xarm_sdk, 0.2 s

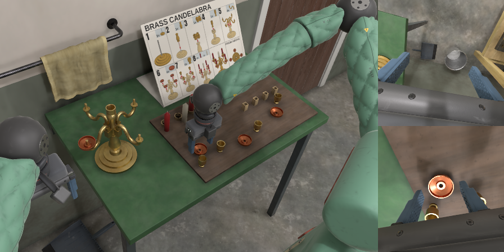R 596 -55 45, 0 0 -100, -4 -100 0, 66. L 499 470 301, 0 0 -100, 0 100 0, 110. Base. Camera 21 532 1019, 50 -46 -74, -62 -79 7
right.set_servo_cartesian([595.5, -54.7, 44.9, -179.9, 0.0, -2.5])
right.set_gripper_position(513)
left.set_servo_cartesian([498.6, 470.1, 300.6, -179.9, -0.1, -180.0])
left.set_gripper_position(850)
base.move(0.0, 0.0, 0.0)

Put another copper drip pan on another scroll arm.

right.set_servo_cartesian([595.7, -54.9, 37.3, -179.9, 0.0, -2.5])
left.set_servo_cartesian([498.6, 469.8, 300.8, -180.0, -0.1, -180.0])
base.move(-0.1, 0.0, 0.0)
